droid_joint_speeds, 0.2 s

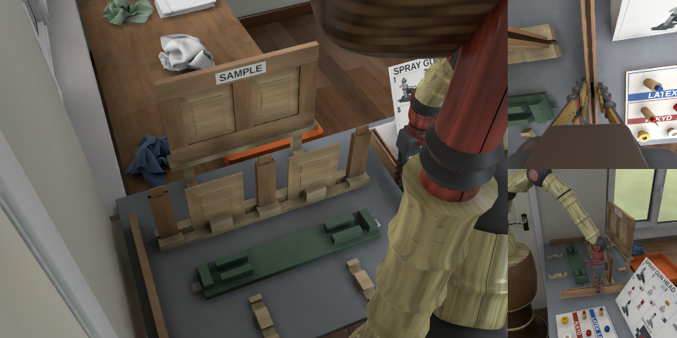R joints 28 29 30 85 0 37 -27, 565 -284 863, 0 1 -100, -2 -100 -1, 18. Torso joints 243. Camera -162 338 1841, 67 -18 -72, -29 -95 -4

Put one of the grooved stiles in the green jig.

[-0.03, -0.28, -0.06, 0.15, 0.00, 0.19, 0.16, 1.00, 0.000]
